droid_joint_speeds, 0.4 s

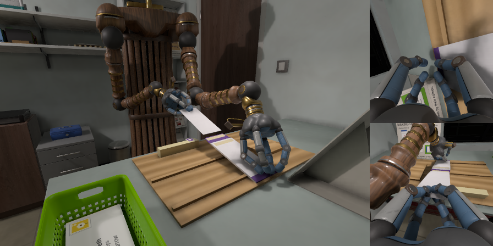R joints -6 -26 -31 137 -20 -44 145, 498 67 156, 85 38 -35, 2 -70 -71, 2, tips 0 -11 178, 11 0 179, 0 11 178, -11 1 179. L joints -17 35 23 71 2 -67 29, 943 145 44, 61 -19 -77, -68 -63 -38, 31, tips 0 25 178, 26 0 179, 0 -26 179, -24 -2 178. Torso joints 392. Base. Camera 1309 -275 330, -90 35 -26, 37 93 -2

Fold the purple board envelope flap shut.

[0.09, 0.27, 0.00, -0.21, 0.13, -0.03, 0.02, 1.00, 0.000, 0.000, 0.000, 0.000, 0.000, 0.000, 0.000, 0.000, 0.000, 0.000, 0.000, 0.000, 0.00, 0.00, 0.00, 0.01, 0.00, 0.00, 0.00, 0.83, 0.000, 0.003, 0.003, 0.000, 0.000, 0.000, 0.000, 0.000, 0.000, -0.003, 0.001, 0.002, 0.000, 0.000, 0.000, 0.000]
